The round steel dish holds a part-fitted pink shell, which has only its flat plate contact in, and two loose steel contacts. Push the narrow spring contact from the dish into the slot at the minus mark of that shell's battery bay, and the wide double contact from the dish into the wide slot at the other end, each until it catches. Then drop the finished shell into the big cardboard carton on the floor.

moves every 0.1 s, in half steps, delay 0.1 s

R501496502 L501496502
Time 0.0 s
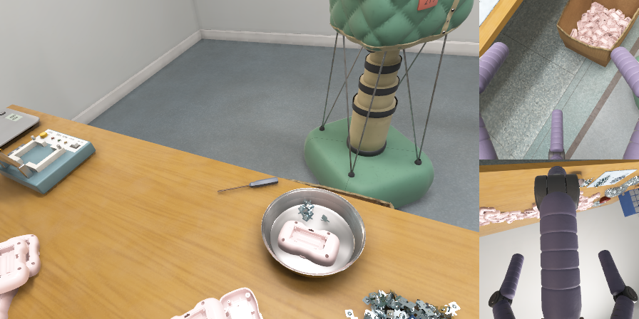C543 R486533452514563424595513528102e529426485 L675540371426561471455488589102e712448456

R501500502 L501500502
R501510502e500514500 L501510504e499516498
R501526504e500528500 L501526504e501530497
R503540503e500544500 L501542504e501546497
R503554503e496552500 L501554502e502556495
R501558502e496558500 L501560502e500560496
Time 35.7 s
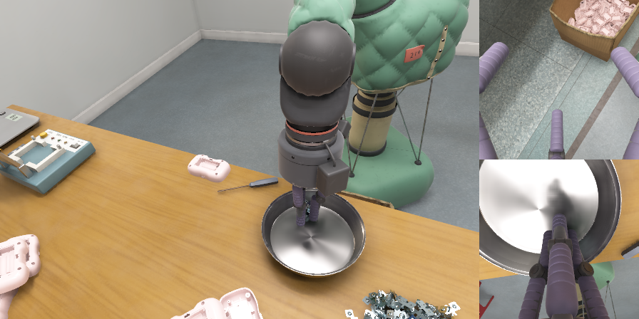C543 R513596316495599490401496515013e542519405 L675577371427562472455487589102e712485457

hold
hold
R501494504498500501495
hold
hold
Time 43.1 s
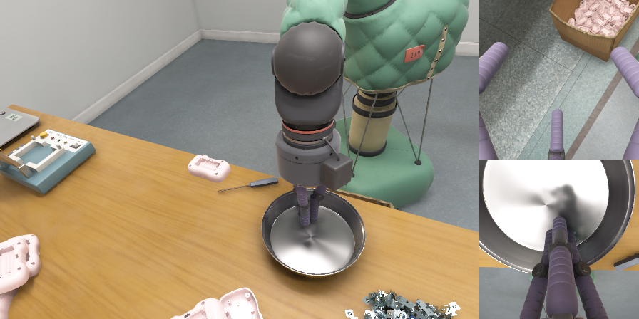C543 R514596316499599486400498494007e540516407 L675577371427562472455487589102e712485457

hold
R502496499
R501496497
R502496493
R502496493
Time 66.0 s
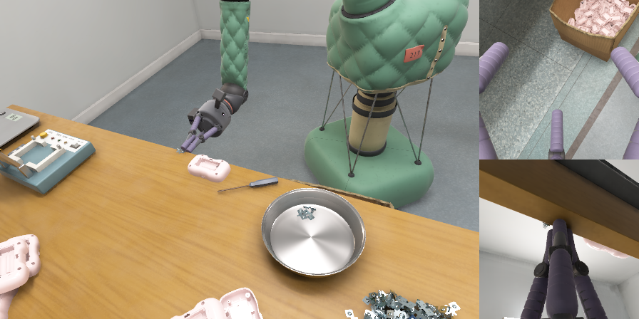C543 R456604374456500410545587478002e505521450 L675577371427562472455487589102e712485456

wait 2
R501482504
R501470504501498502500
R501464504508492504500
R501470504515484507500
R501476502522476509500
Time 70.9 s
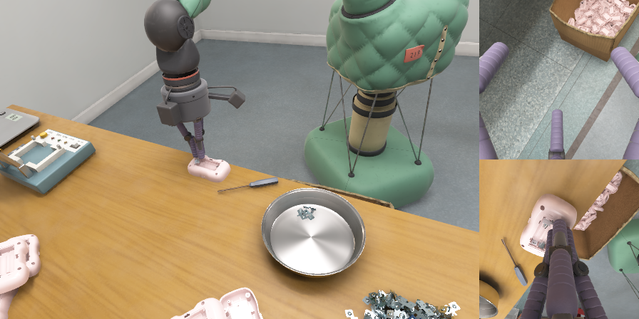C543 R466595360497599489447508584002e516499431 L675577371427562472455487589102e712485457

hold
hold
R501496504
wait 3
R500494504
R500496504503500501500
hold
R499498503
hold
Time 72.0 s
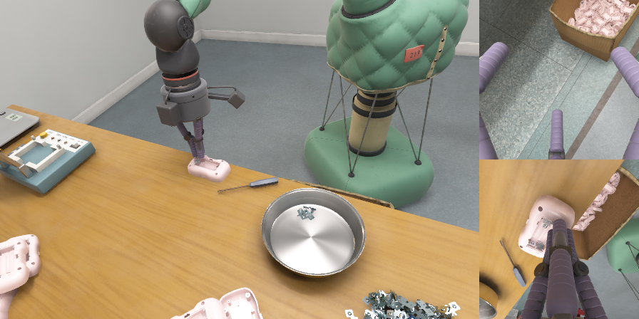C543 R466595360496599490447507584002e516499431 L675577371427562472455487589102e712485457

hold
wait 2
R501498502
R501500502
R501502502
R501502502
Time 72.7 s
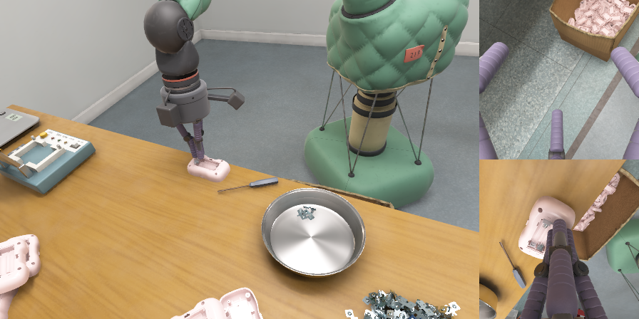C543 R466596360496599490447507584002e516499431 L675577371427562472455487589102e712485457

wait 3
R503496503500500500514
R503496503500500500511
hold
R501496502
hold
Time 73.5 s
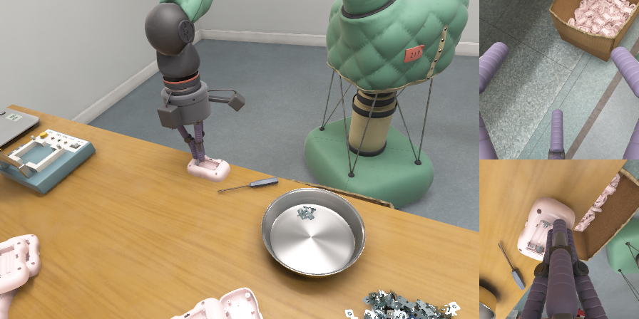C543 R466596360496599490447506584002e516500431 L675577371427562472455487589102e712485457

hold
R501496502500500500512
R501486502499502498500
R503478501499504498500
R503474497500514494500
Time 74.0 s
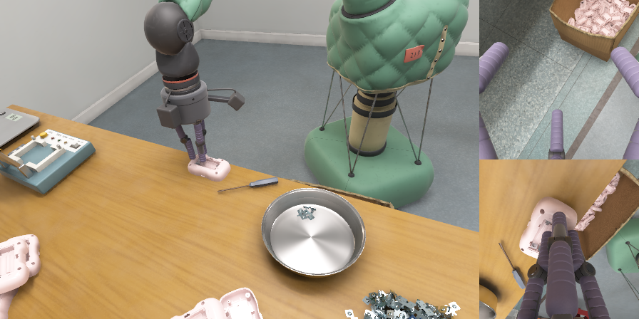C543 R466596360497599490447507585020e516500431 L675577371427562472455487589102e712485457

R508480493500524489500
R509490490502532482500
R511494489503538480500
R510494488503540480500
R512494487503540480500
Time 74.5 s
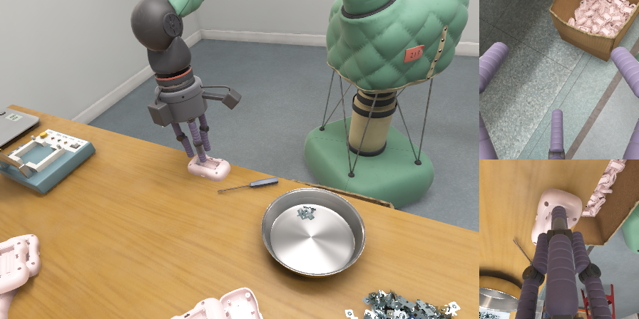C543 R467593358505599491466510594029e515503430 L675577371427562472455487589102e712485457

R513496484503540480500
R513496484503538480500
R512498487503532484500
R509498490500524487500
R505496496500514494500
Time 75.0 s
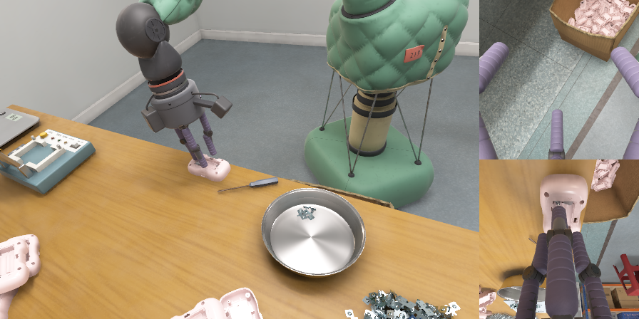C543 R470593355516598491494510599029e514511426 L675577371427562472455487589102e712485457

hold
R503496501
hold
hold
R504498511
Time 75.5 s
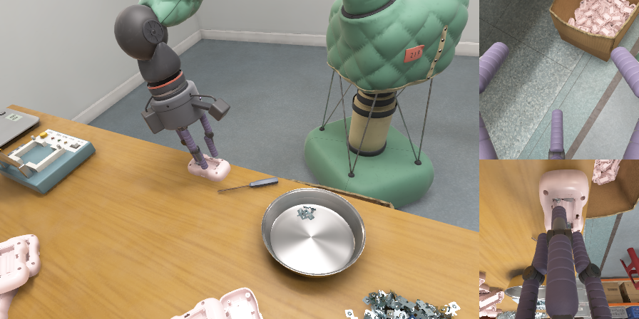C543 R470593354518598490499511599029e514513426 L675577371427562472455487589102e712485457

R506498521
R507500523
R505500519
R504502511
R503502507
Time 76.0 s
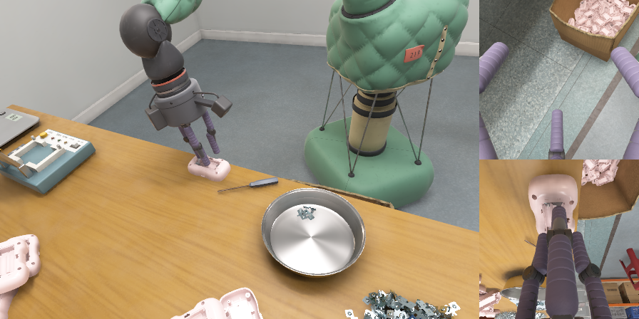C543 R471594357518598490499511599029e514509428 L675577371426562472455487589102e712485457

R504502505
hold
R503500503
R501500504
hold
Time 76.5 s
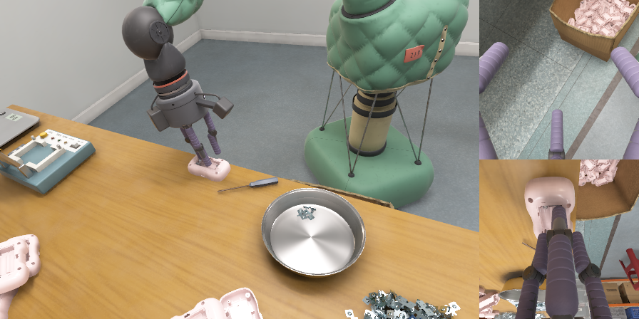C543 R471595357518598490499511599029e513508428 L675577371427562472455487589102e712485457

hold
R499494498
R499492492
R498494488
R498498488
R499498492
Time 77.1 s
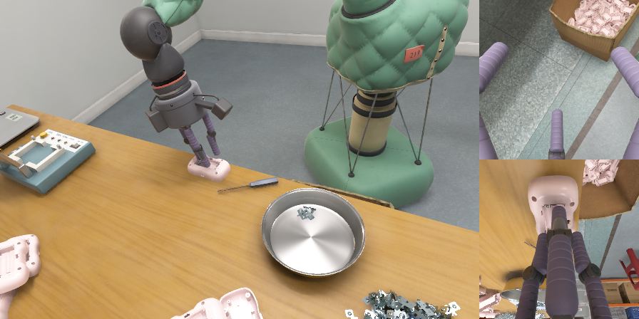C543 R471594356518598490499511599029e513510428 L675577371427562472455487589102e712485457

hold
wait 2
R501496504
hold
R501498502
R498500501
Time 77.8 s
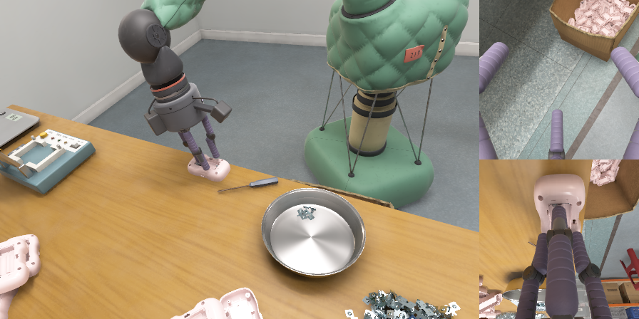C543 R470595355518598490499511599029e513512427 L675577371427562472455487589102e712485457

hold
R501500502
R503502503
hold
hold
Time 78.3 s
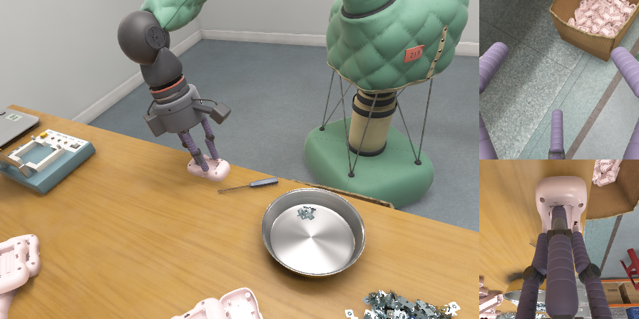C543 R470595355518598490499511599029e513513426 L675577371426562472455487589102e712485457

hold
hold
hold
R501486502
R501474504499502498540
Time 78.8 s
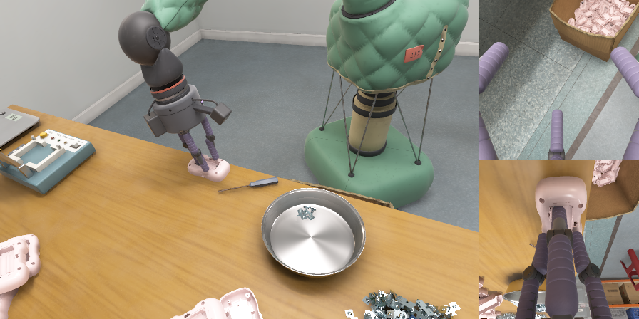C543 R470595355518598490499511599029e513513426 L675577371426562472455487589102e712485457

R502468506498510501540
R503472507498518505540
R505484509497528510540
R505490509496536512540
R507496512494542513537
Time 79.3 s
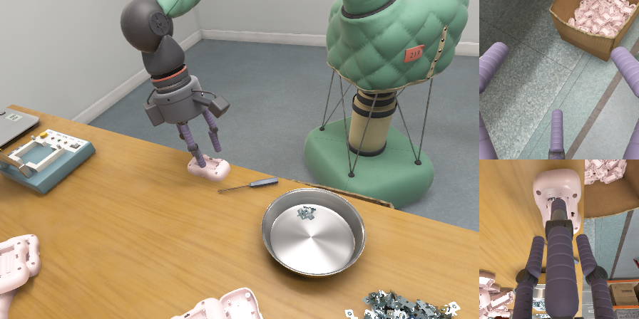C543 R470592355513598487510512599053e514507428 L675577371426562472455487589102e712485457

R507500512494544513500
R507504512495542515500
R506508511496540512500
R506506511496534512500
R503504509496526508500
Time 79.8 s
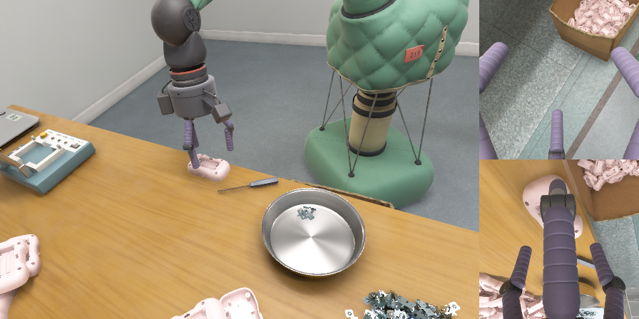C543 R471593357499598481539518591081e518495433 L675577371426562472455487589102e712485457

R504500505498514505500
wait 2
R501496504
hold
R501498504
R499512503501500502500
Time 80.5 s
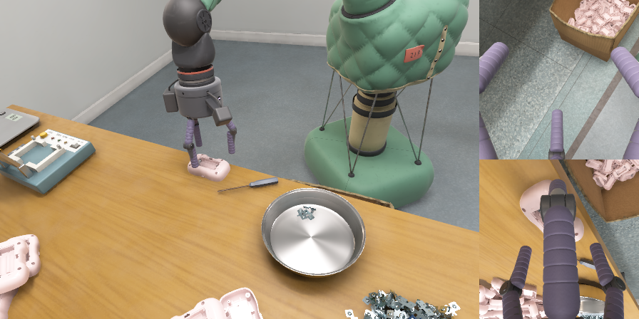C543 R472594358494598480546520587081e519493434 L675577371427562472455487589102e712485457

R500528504503500501500
R500534504
R499526503
R501512502
R501502502
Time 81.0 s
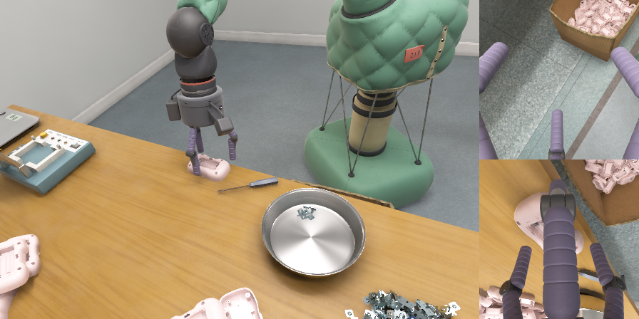C543 R471599358494598482546519587081e518496433 L675577371427562472455487589102e712485457

hold
R501496502500500500484
hold
hold
hold
hold
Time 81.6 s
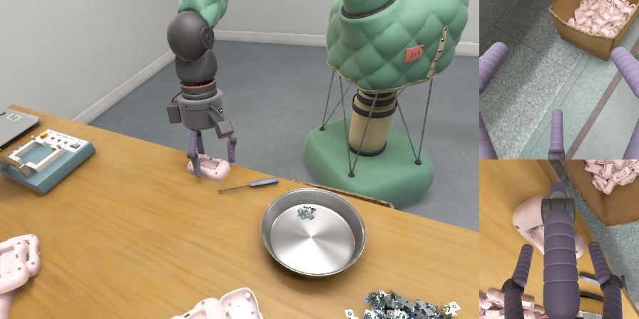C543 R471600358494598482546519587070e518496432 L675577371427562472455487589102e712485457

hold
R501494504
R501486504500500500496
R501476504
R501468502
R503468501
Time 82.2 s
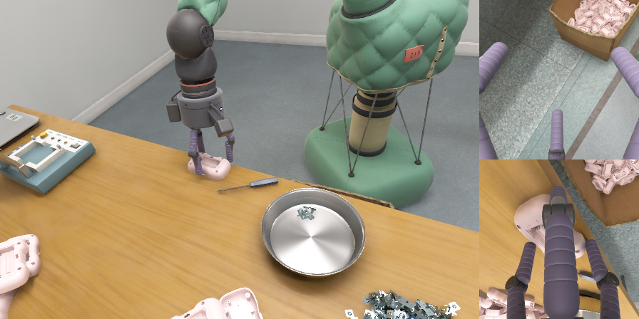C543 R471599359494598482546519587068e518495433 L675577371427562472455487589102e712485457

R503478501
hold
hold
R501494502
hold
hold
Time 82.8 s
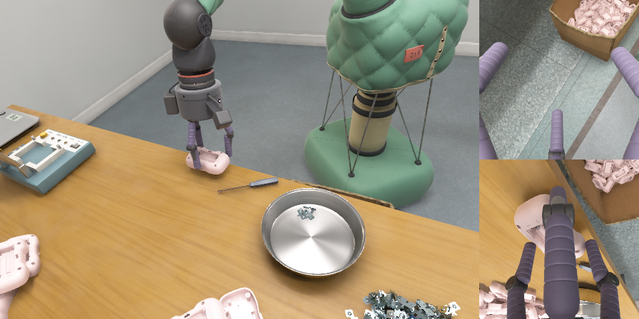C543 R472595358494598482546519587068e519494433 L675577371427562472455487589102e712485457

hold
R521492518497500497500
R545490535495500493500
R578494554493500488500
R598504562492500484500
R612526561490498480500
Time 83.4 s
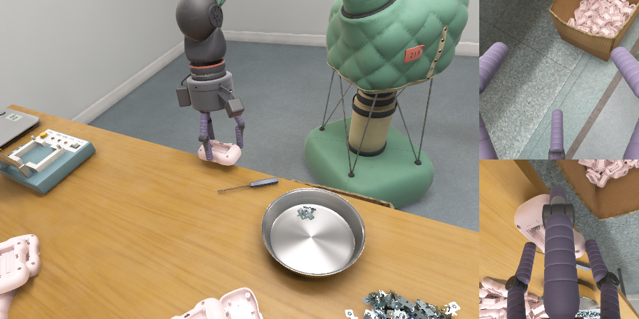C543 R480595364498598479547519586068e520488437 L675577371426562472455487589102e712485457

R611546552490498480500
R607566541490498480500
R599582531490500480500
R589596522491500482500
R578604516491500482500
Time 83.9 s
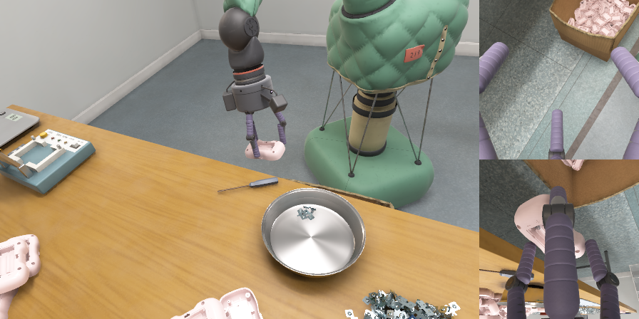C543 R503607373512595472549519585068e523483442 L675577371426562472455487589102e712485457

R568610511492500484500
R560614507493500486500
R555618503493500486500
R548622502491500488500
R540624500491500488500
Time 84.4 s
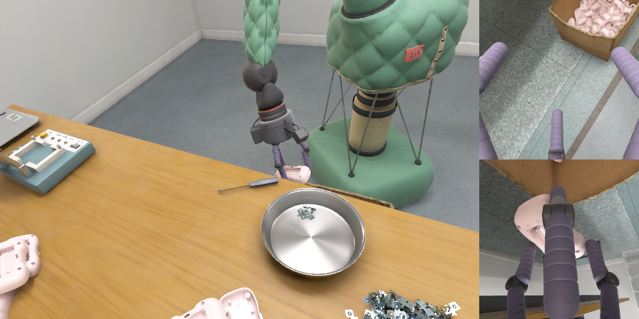C543 R516633375523592468551517585068e520499436 L675577371427562471455487589102e712485457

R536624499492500490500
R532626499495500491500
R527626498496500495500
R521628499497500497500
R516628498
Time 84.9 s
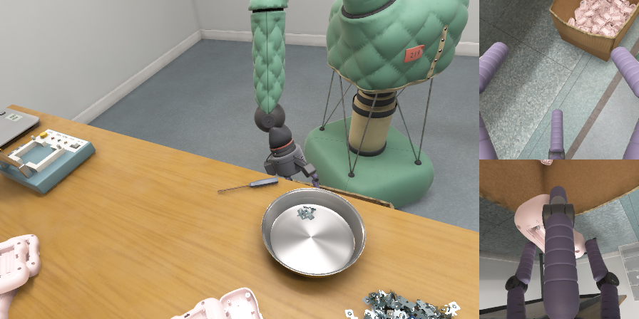C543 R524661374530589465551516584068e519524431 L675577371427562471455487588102e712485457

R511626500
R508622499
R504602499
R502578499
R500544500
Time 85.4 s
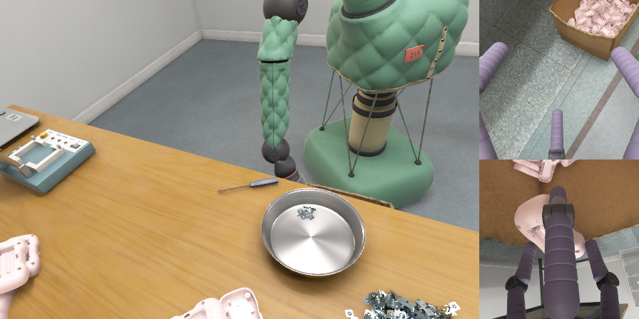C543 R526687374530588464551516584068e520551429 L675577371427562471455487588102e712485457

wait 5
R500496500
hold
hold
R500496500500500500529
hold
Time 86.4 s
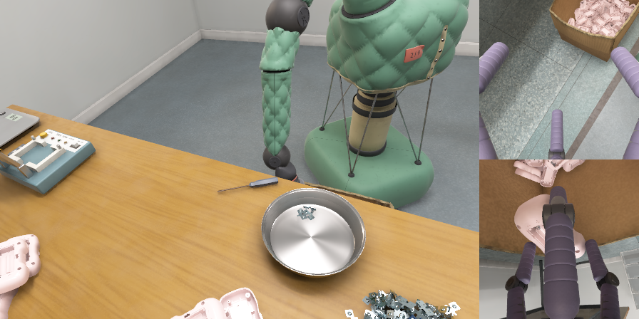C543 R526691374530588464552517584068e521557429 L675577371427562472455487589102e712485457

hold
hold
hold
hold
hold
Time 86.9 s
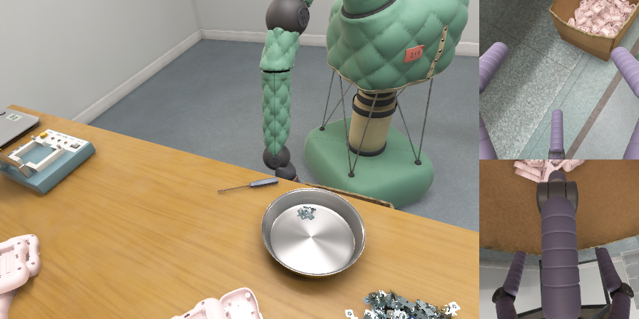C543 R526691373530588464552517584097e521557429 L675577371427562472455487589102e712485457

hold
hold
hold
hold
hold
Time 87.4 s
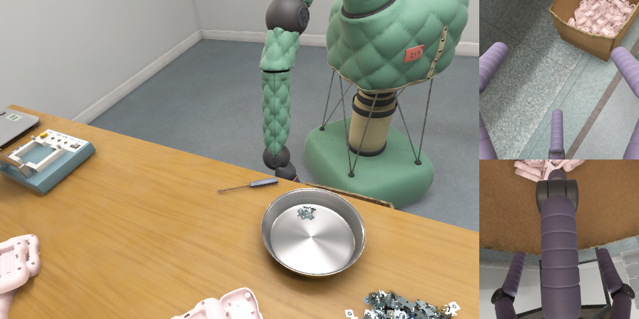C543 R526691373530588464552517584097e521557429 L675577371427562472455487589102e712485457

hold
hold
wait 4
R501472502
R501446504
R503410503499498503500
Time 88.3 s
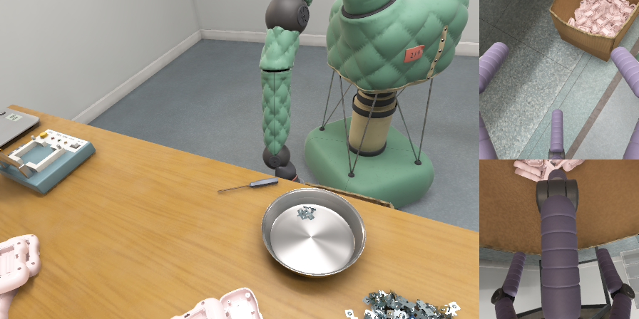C543 R526690374530588464552517584097e521557429 L675578371427562472455487589102e712485457

R507390506
R505374502501496504500
R505368502503492503500
R504366499504490505500
R504366499504488505500
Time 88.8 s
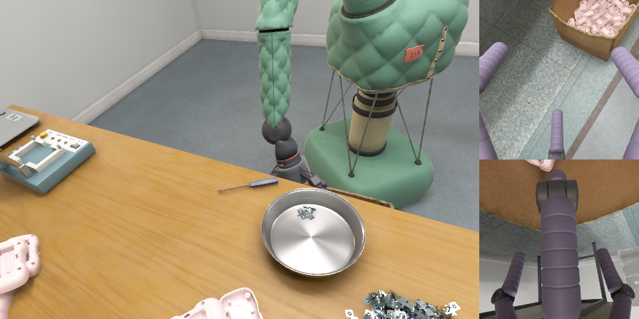C543 R526666374528589465549518585097e520534429 L675577371426562472455487589102e712485457

R504366494505488507500
R503366490505486507500
R501368485505486509500
R500368483507486508460
R499370479507486508460
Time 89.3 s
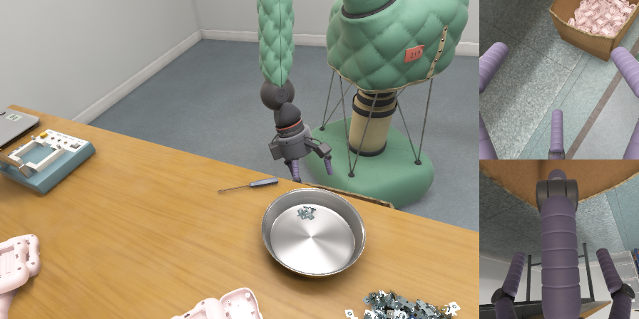C543 R526638372526592470540518590097e522507431 L675577371426562472455487589102e712485457

R497370475507486508460
R497370469506484511500
R495372463506484511460
R493374458507482512460
R490378450507482512460
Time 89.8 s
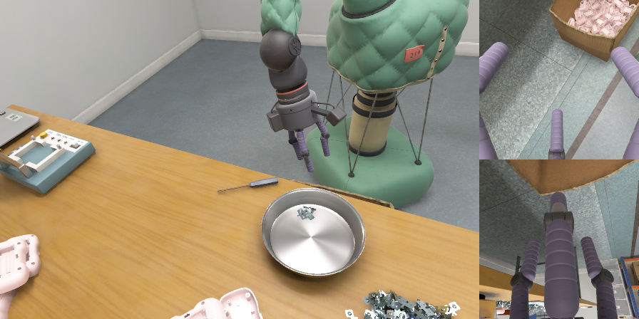C543 R526611365522595477529517594046e528487434 L675577371426562472455487589102e712485457

R487382443507480514472
R486388435507478514500
R485398425508476516500
R482408413511472517500
R479428403512470521500
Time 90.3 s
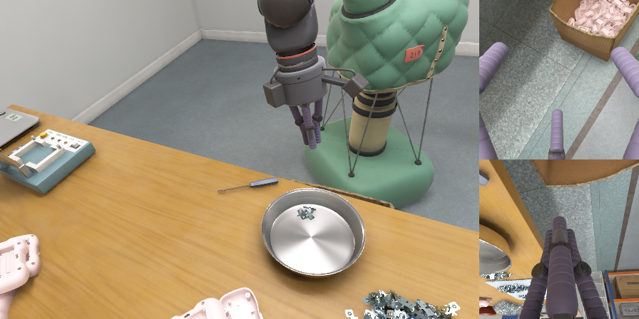C543 R522587351514598485511513598008e533480433 L675577371427562471455487589102e712485457

R476450396513468523500
R474482396511468524500
R476508400510470520500
R481532420506478515500
R486546439
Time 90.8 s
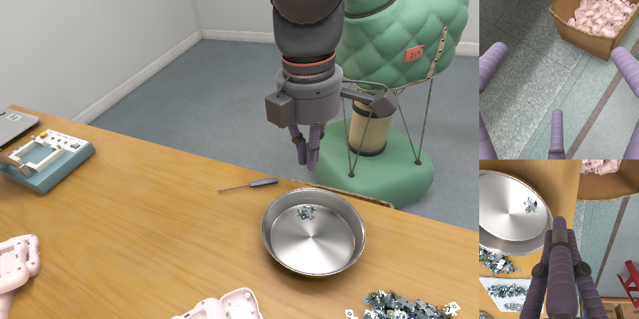C543 R517581329501600496487504599008e538496416 L675577371427562471455488588102e712485457

R490552461
R493550475
R496536489
hold
R501502502
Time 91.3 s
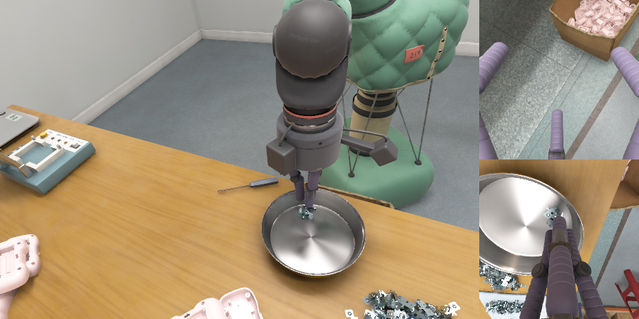C543 R515591321499600497484503599008e541515407 L675577371427562471455487588102e712485457

hold
hold
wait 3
R502496506
hold
hold
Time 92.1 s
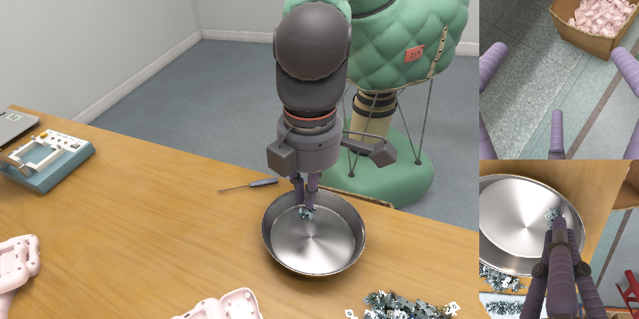C543 R515592321499600496484504599008e541515407 L675577371427562472455487589102e712485457

hold
R504504505
R504512505503500501500
R504516505
R501512504
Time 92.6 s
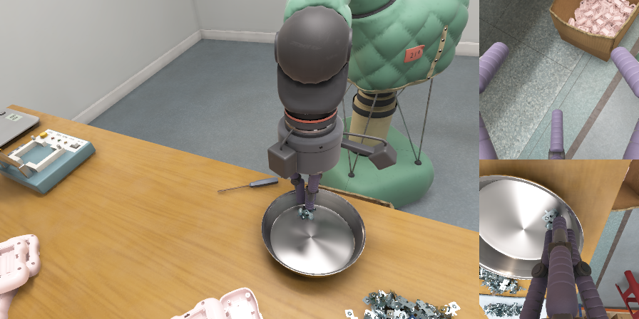C543 R515593322499600497484503599008e541515407 L675577371427562472455487589102e712485457

R501506504
hold
hold
R501498504500500500492
hold
hold
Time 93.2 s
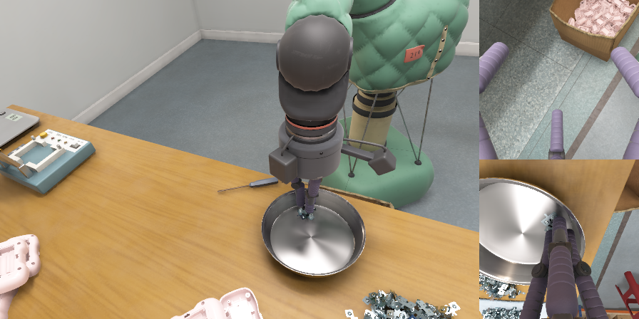C543 R515595322499600497484502599007e541517406 L675577371427562472455487589102e712485457

hold
hold
hold
hold
hold
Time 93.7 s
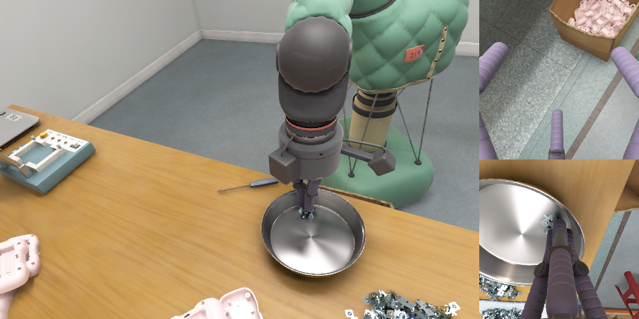C543 R515595322499600498484502599002e541517406 L675577371427562472455487589102e712485457

hold
hold
R503490503
R505488502498504501500
R509486501500512500500
R513490500500522500500
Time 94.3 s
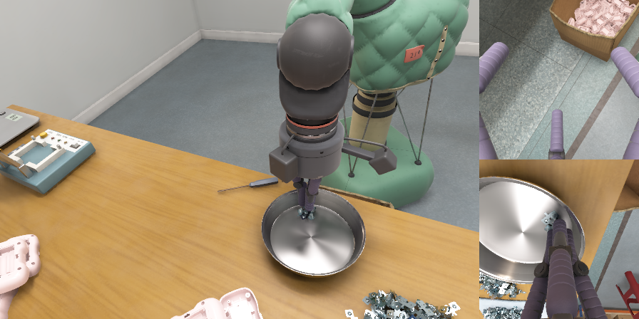C543 R515594322499600497485503599002e541517406 L675577371427562472455487589102e712485457

R518496497500532500500
R521496494500538500500
R523496493499538498500
R521496494499536498500
R518498497499530498500
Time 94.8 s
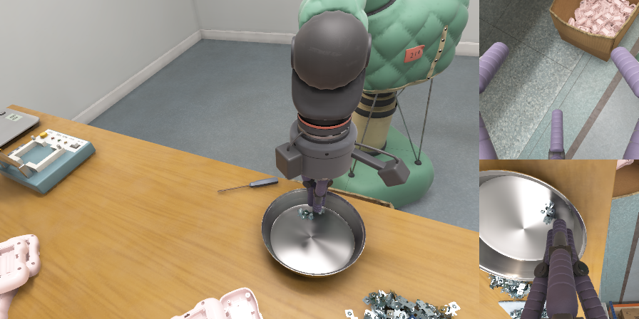C543 R519594320499600498509502600002e543518405 L675577371427562472455487589102e712485457

R515498499500522500500
R509500501500514500500
R505502502
R501502504
hold
